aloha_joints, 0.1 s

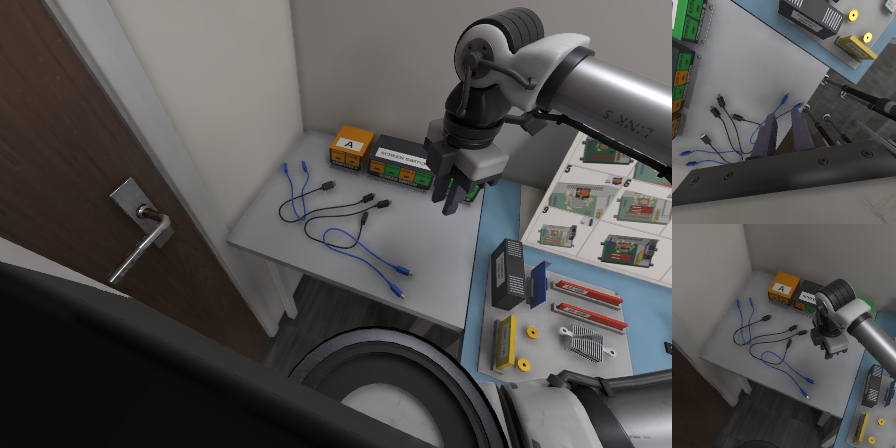R joints 69 112 -74 125 -62 95 -74, 589 -22 210, -6 -7 -100, -74 -67 9, 21. Torso joints 556. Camera 237 28 574, 54 22 -81, 37 -93 0
[1.211, 1.948, -1.288, 2.178, -1.085, 1.662, -1.286, 0.19, 0.556]

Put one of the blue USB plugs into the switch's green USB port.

[1.177, 1.927, -1.333, 2.173, -1.102, 1.652, -1.107, 0.19, 0.555]
